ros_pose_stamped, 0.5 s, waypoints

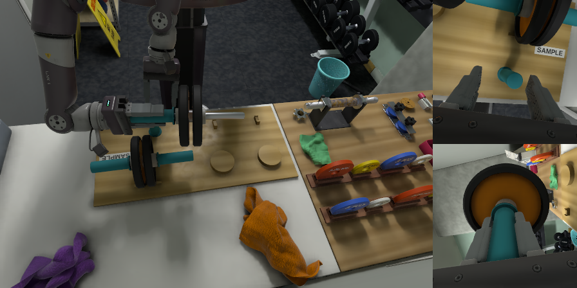R 548 -130 250, 14 99 5, -1 5 -100, 31. L 428 -125 168, 37 -13 -92, -6 -99 12, 65. Base. Camera 948 -121 744, -51 19 -84, 20 98 10
right_pose: {position: {x: 0.5484, y: -0.1302, z: 0.2497}, orientation: {x: -0.688, y: 0.055, z: -0.044, w: 0.722}}
right_gripper: {position: 0.0308}
left_pose: {position: {x: 0.4282, y: -0.1254, z: 0.1684}, orientation: {x: 0.980, y: -0.016, z: 0.190, w: 0.063}}
left_gripper: {position: 0.0653}
base: {forward: 0.0000, left: 0.0000, turn_left: 0.000}

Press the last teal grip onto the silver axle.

right_pose: {position: {x: 0.5479, y: -0.1298, z: 0.2511}, orientation: {x: -0.683, y: 0.054, z: -0.044, w: 0.727}}
right_gripper: {position: 0.0004}
left_pose: {position: {x: 0.4279, y: -0.1603, z: 0.1473}, orientation: {x: 0.976, y: -0.051, z: 0.213, w: 0.010}}
base: {forward: 0.0001, left: 0.0002, turn_left: 0.000}
